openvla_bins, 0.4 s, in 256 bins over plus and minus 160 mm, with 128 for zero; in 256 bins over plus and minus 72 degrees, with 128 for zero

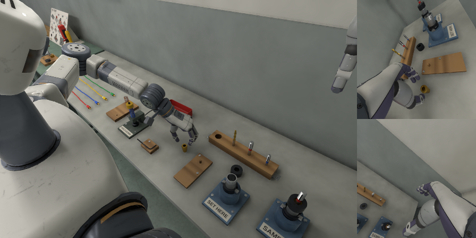R 287 -82 341, 8 74 66, 70 -52 49, 96, tips 15 -12 123, 21 106 124, 4 106 125, -13 107 122, -28 104 102. L 22 85 818, 9 74 66, -96 -11 25, 38, tips 15 -20 124, 23 -73 125, 6 -73 125, -10 -40 66, -22 -39 60. Camera 674, -8 -74 -66

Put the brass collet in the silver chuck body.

128 128 128 128 128 128 255 128 128 128 128 128 128 128 128 128 128 128 128 128 128 128 129 138 136 128 128 129 102 128 128 128 128 128 128 128 128 128 128 128 128 128 128 128
